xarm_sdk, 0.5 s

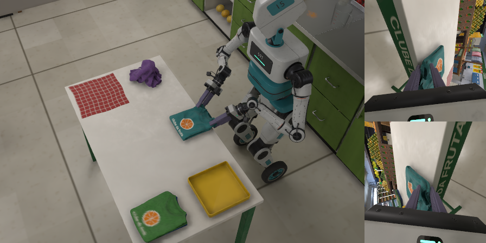R 479 -76 829, 78 25 -57, -59 1 -81, 32. L 476 83 831, 78 -26 -57, 59 -1 81, 32. Base. Camera 1265 1263 2557, -28 -57 -77, -89 45 -1
right.set_servo_cartesian([478.6, -75.8, 828.6, -125.1, 8.9, -78.4])
right.set_gripper_position(210)
left.set_servo_cartesian([476.4, 83.2, 831.1, 125.1, 8.3, 77.2])
left.set_gripper_position(212)
base.move(0.0, 0.0, 0.0)

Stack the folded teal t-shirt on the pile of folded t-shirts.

right.set_servo_cartesian([471.4, -75.6, 820.3, -125.1, 8.9, -78.4])
right.set_gripper_position(58)
left.set_servo_cartesian([470.3, 82.8, 821.9, 125.0, 8.5, 77.2])
left.set_gripper_position(54)
